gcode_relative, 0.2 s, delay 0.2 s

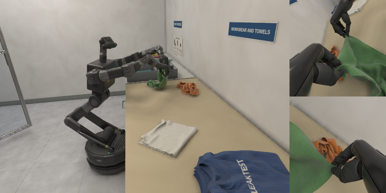R 617 108 963, 25 8 -97, 92 28 26, 0, tips 17 39 124, 22 52 126, 6 52 125, -13 47 122, -28 49 109. L 566 301 992, 13 -23 -97, -48 83 -26, 0, tips 19 -43 122, 21 -57 127, 4 -52 126, -12 -47 122, -28 -49 109. Base. Camera 869 -1604 1458, -24 90 -37, 97 24 -6

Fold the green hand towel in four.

T1 G91 G1 X-0.9 Y-2.0 Z7.3 A0.1 B-0.5 C0.2 S0.0
T2 G91 G1 X1.9 Y-1.9 Z7.3 A-0.4 B-0.4 C0.5 S0.0
